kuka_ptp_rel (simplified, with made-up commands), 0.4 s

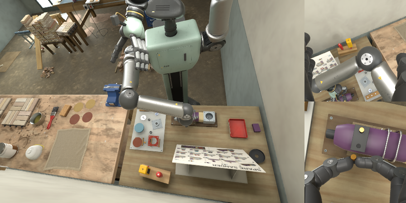R joints 100 7 -113 96 -70 34 82, 382 2 113, -43 -2 -90, -8 100 2, 2, tips 0 -12 129, 23 84 142, 0 7 131, -23 90 139. L joints 163 -1 -82 80 -78 25 -120, 389 -186 707, 69 -39 -61, -58 -80 -15, 126, tips 0 76 145, 23 -74 147, 0 -74 147, -23 -74 147. Torso joints 794. Base. Camera 792 -35 1087, -50 -15 -85, 6 98 -21

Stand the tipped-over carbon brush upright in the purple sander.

R: PTP_REL {A1 -10.63, A2 9.94, A3 4.77, A4 -8.40, A5 1.48, A6 11.61, A7 8.68}
R: GRIP(0.0)
L: PTP_REL {A1 0.07, A2 0.08, A3 0.06, A4 0.06, A5 -0.05, A6 0.04, A7 0.01}
